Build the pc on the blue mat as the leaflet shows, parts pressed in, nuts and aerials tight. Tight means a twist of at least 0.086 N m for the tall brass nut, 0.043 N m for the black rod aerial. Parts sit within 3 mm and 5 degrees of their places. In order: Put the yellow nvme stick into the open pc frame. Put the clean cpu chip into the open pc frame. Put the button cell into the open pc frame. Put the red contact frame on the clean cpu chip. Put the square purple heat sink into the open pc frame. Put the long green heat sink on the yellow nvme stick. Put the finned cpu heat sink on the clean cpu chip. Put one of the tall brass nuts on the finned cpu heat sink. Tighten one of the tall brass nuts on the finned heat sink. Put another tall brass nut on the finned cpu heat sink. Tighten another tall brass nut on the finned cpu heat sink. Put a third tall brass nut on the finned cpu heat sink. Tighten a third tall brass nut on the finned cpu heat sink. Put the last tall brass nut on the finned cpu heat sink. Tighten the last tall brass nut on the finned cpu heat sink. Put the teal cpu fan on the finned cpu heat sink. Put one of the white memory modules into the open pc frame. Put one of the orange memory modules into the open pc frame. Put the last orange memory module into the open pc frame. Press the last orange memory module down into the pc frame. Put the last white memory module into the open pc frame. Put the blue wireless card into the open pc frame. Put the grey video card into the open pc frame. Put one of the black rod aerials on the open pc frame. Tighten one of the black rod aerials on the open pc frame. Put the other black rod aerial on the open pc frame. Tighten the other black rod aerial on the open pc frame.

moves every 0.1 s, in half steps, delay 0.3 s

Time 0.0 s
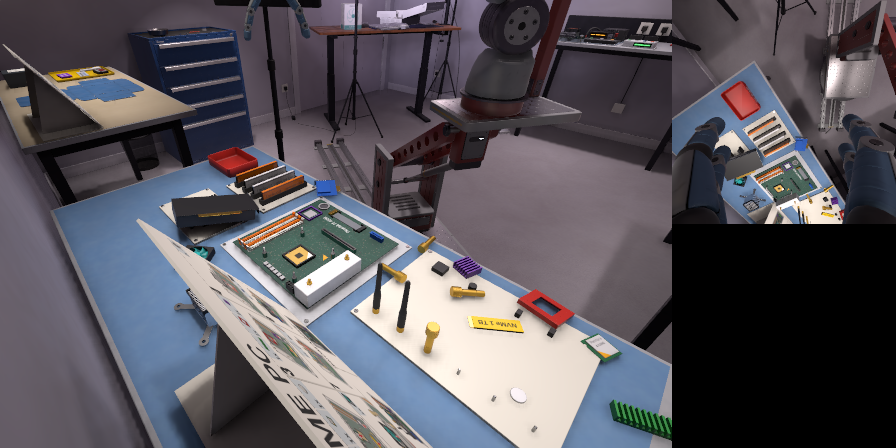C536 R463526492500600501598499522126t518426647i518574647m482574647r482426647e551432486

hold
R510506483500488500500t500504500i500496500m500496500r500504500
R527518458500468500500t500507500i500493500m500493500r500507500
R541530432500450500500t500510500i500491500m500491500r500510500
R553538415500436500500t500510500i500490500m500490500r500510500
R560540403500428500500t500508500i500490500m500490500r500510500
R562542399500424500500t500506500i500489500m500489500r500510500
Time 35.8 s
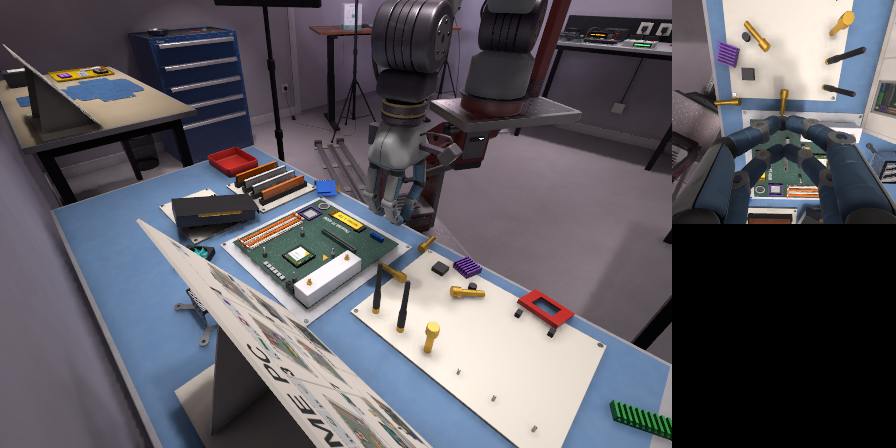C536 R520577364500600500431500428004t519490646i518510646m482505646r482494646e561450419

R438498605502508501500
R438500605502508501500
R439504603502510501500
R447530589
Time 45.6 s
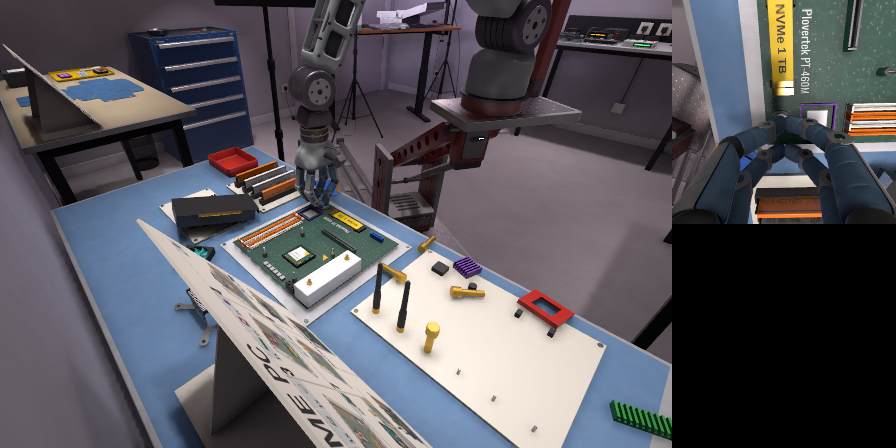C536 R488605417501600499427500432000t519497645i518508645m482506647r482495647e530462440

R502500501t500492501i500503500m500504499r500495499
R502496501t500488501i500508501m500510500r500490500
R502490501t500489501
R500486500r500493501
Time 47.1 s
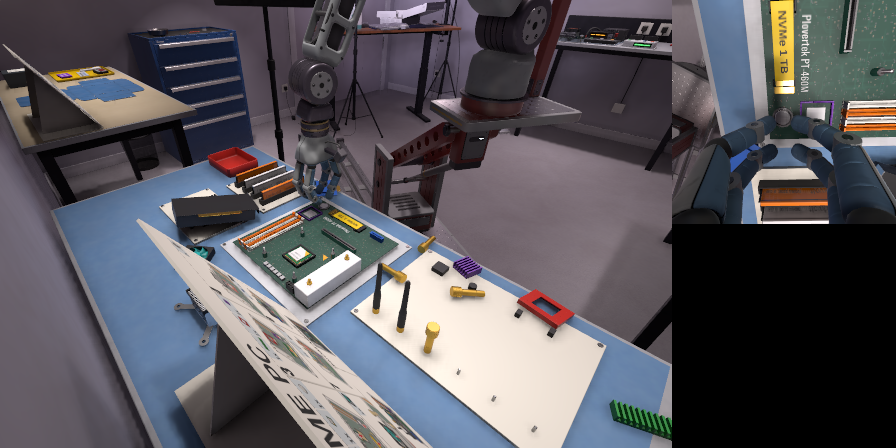C536 R488602417501600500427501432015t519484646i518516646m482516646r482484647e532459441

R502510501m500496500r500506500
R502512501t500505500i500495500m500495500r500506500
R500512500t500504500i500495500m500495500r500506500
R500512500t500504500i500495500m500495500r500506500
R500512500t500505500i500495500m500495500
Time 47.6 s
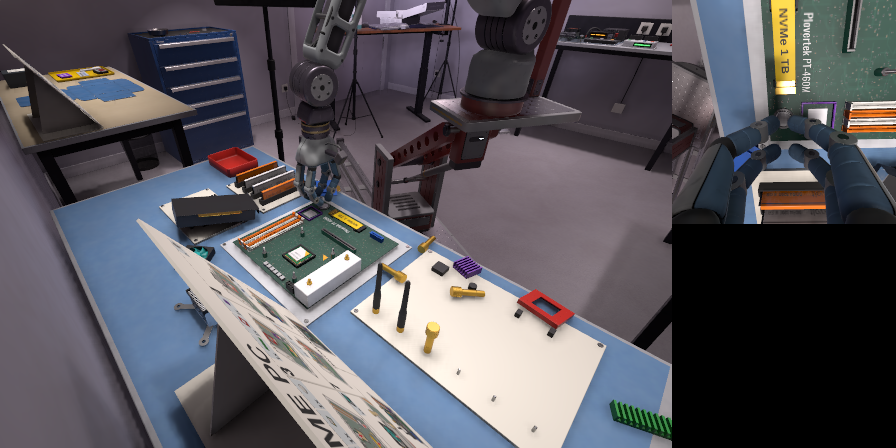C536 R489603417501600500427501432006t519489646i518512647m482512646r482489647e531460441

R500500500t500501500i500499500m500499500r500502499
R502500501t500505498i500493497m500494497r500508496
Rt500508497i500488495m500488495r500513494
Rt500510496i500486494m500485494r500515493
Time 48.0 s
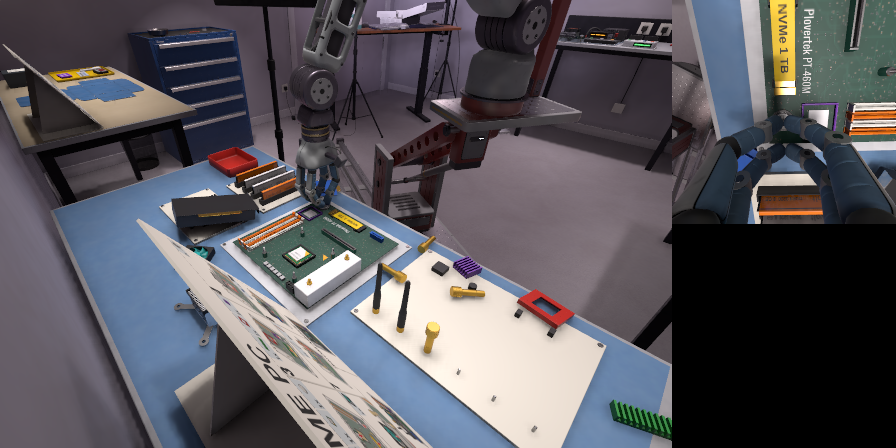C536 R488604417501600500427501432000t519493647i518508647m482508647r482494648e531461440

Rm500486494
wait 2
R500502500498500499500t500504498i500494497m500493497r500507497
Rt500502499i500496498m500495498r500505498
R497502501t500503498i500494497m500494497r500506497
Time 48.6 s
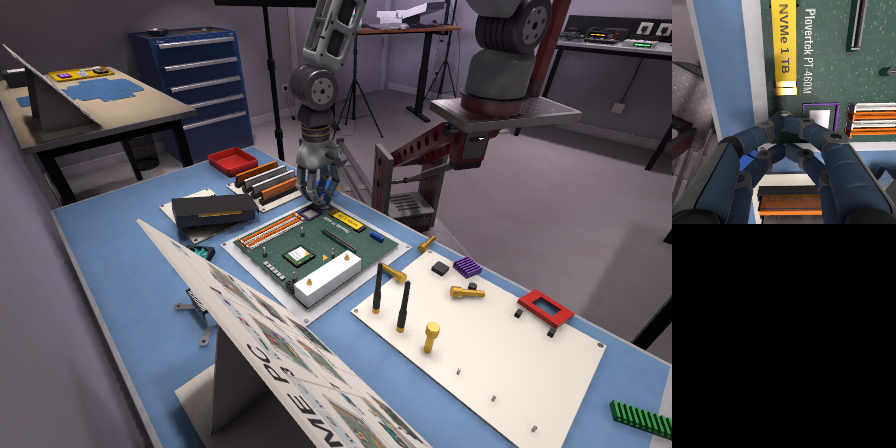C536 R489604418501600500427501432000t519495646i518506646m482507647r482496647e531461440

Rt500507496i500489495m500489494r500512494
Rt500509496i500486494m500486494r500515493
R498502499m500486494
hold
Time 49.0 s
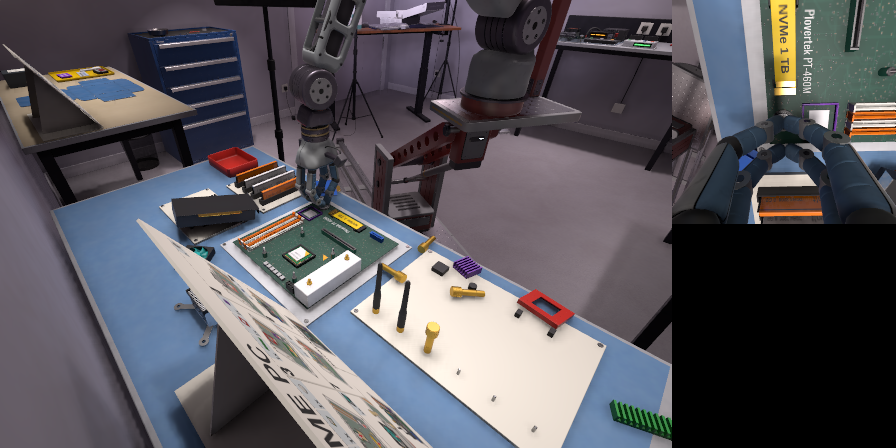C536 R488604417501600500427501432000t519494646i518506646m482507647r482495647e530461441

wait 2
R500504500
R500508500
R500514500
R500518500
R500522500
R500528500
R500532500
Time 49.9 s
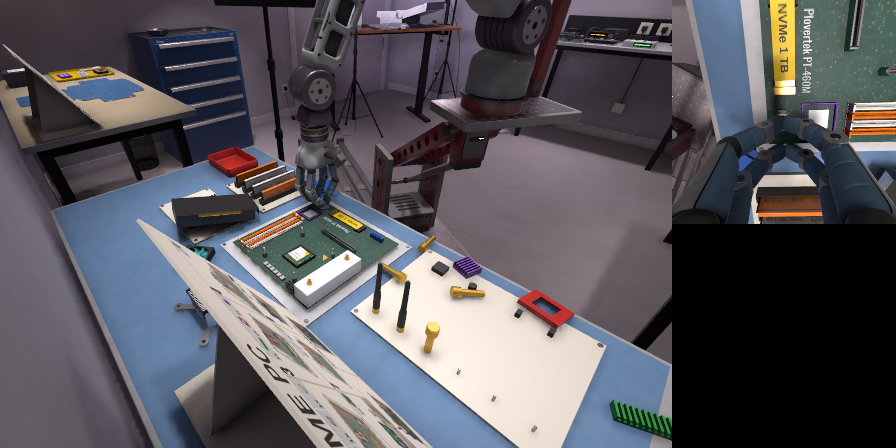C536 R488605417502600499427501432000t519494646i518505646m482507647r482496647e530462441

hold
R500502500500500500500
hold
hold
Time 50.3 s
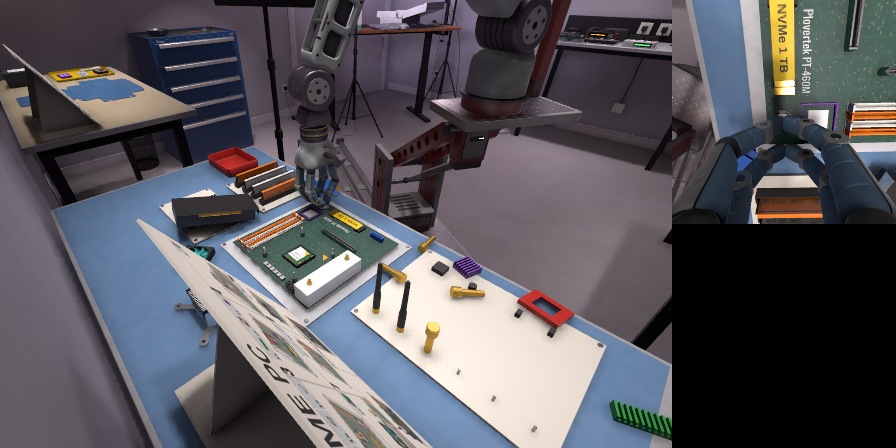C536 R488605417502600499427501431000t519494646i518505645m482507647r482496647e530462441

R500502500501500503500
hold
hold
R500504500
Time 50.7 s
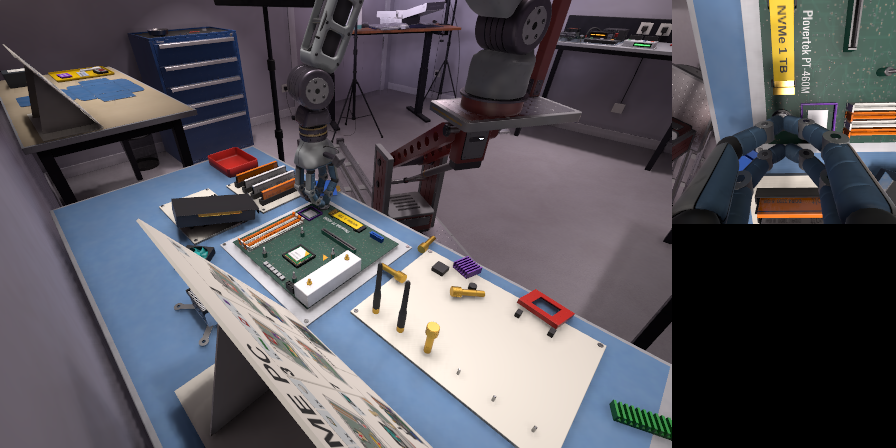C536 R488605417503600498427501431000t519494646i518505646m482507647r482496647e530462441

R500510500501500503500
R502516501
R500520500
R500526500
hold
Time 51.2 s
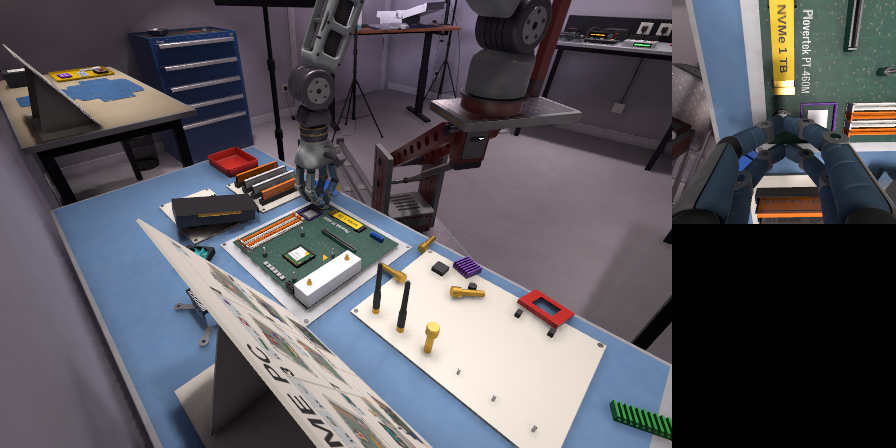C536 R488605417502600498427500431000t519494646i518505646m482507647r482496647e530462441

hold
R502516501503502502500i500488495r500513494
R502506501505502503500t500504498i500494497m500492496r500507496
R502500501t500495500i500504500m500502499r500496499
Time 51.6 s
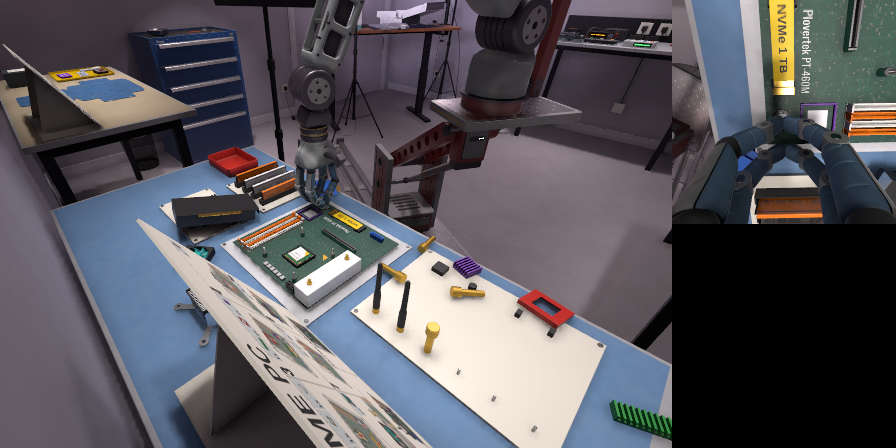C536 R488605417502600498427500431000t519494646i518505646m482507647r482496647e530462441

R502498501t500490501i500510501m500509500r500489500
R500492500i500510501
R500486500t500494501
R500484500
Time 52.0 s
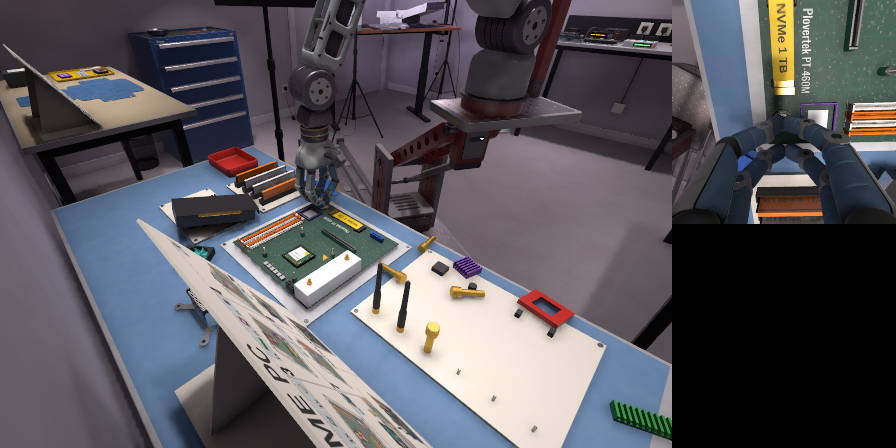C536 R488605417501600500427501432000t519493645i518506646m482507646r482494646e530462440

R500488500
Rr500499500
hold
hold
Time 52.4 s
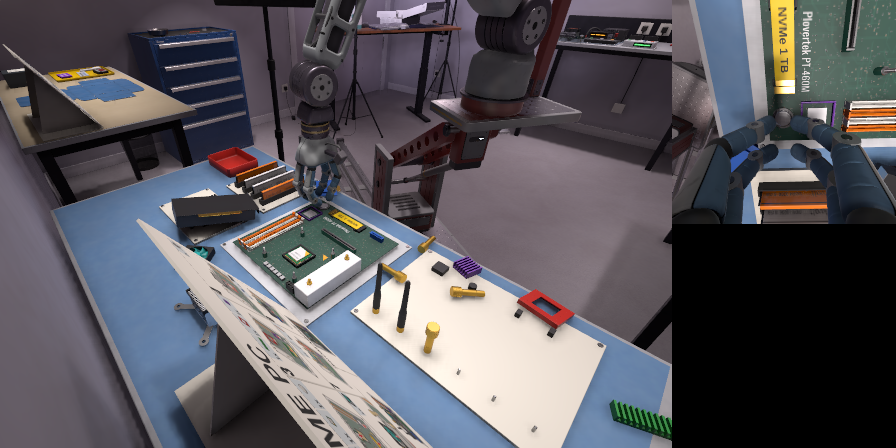C536 R488602418501600500427500432015t519484647i518515647m482515647r482485647e532460441

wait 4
Rt500504500i500496500m500497500r500504500
R500506500t500505500i500495500m500495500r500506500
R502510501t500505500i500495500m500495500
R502512501t500505500i500495500m500495500r500506500
R502512501t500505500i500495500m500495500r500506500
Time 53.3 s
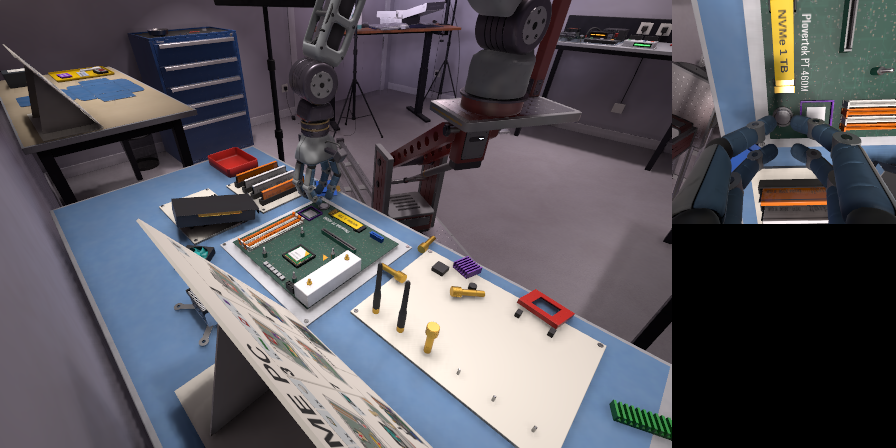C536 R488602417500600500427500432012t519486647i518514647m482514647r482486647e532459441

R500512500t500505500i500495500m500495500r500506500
R500512500t500505500i500495500m500495500
R500500500t500504498i500494498m500494498r500506497
Rt500509496i500489495m500489495r500512494
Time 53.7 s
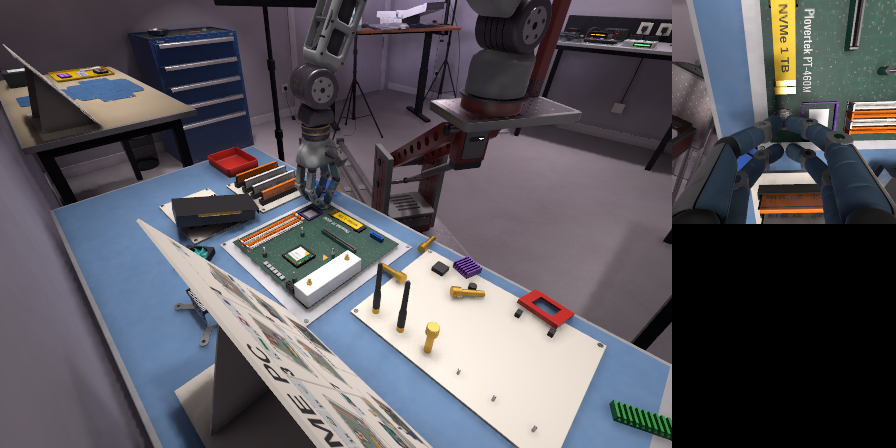C536 R489604418500600500427500432000t519492647i518508647m482508647r482493647e531461441

Rt500511495i500485493m500485493r500516493
Rr500515493
hold
hold
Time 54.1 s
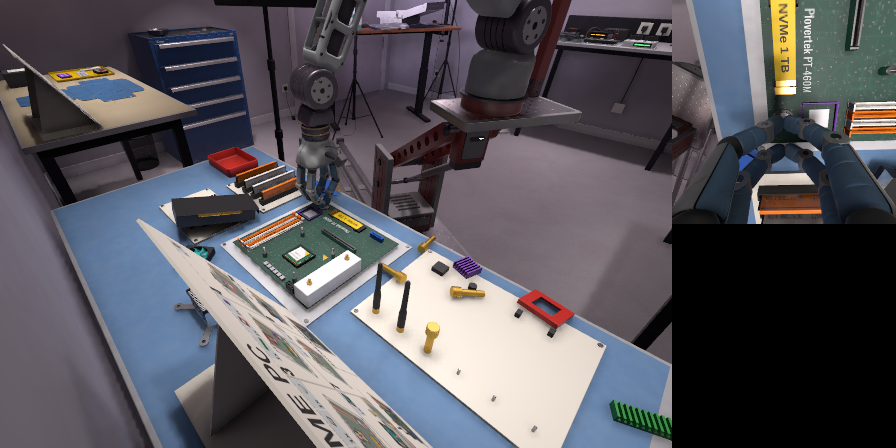C536 R489604418501600500427500432000t519494646i518506647m482506647r482495647e531461440

R500502500498500499500
R500502500499498497500t500507497i500490495m500490495r500510495
R498502499t500505498i500492497m500492497r500508497
Rt500508496i500487494m500487494r500513494
R498502499t500510495i500486493m500485493r500515493
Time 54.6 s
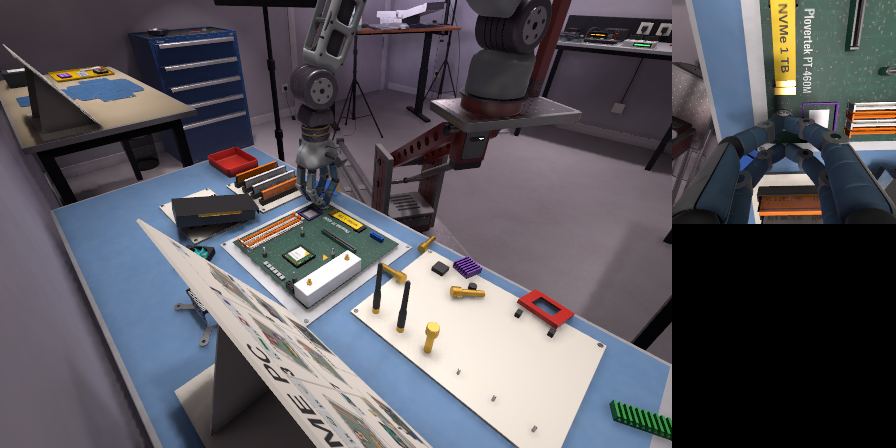C536 R489604418501600499427500432000t519495647i518506647m482506647r482495647e531461441

hold
R498502499
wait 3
R500506500
R500512500
R500516500
R500520500
